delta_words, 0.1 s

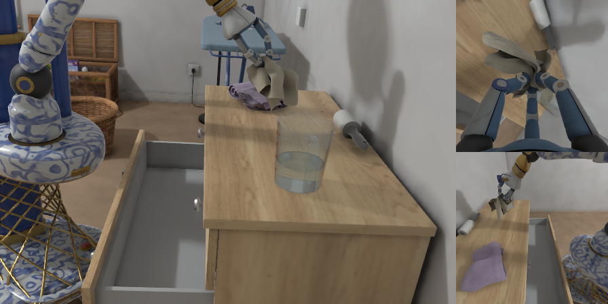R 106 258 1158, 63 77 -10, 37 -41 -83, 3, tips 0 -10 148, 8 6 148, -7 5 148. Camera 781, 3 41 91, 100 -7 0

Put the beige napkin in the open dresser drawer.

R left 41 down 1 near 12 tipaway 3 ccw 1 open 49t500536473i460476457m541476456
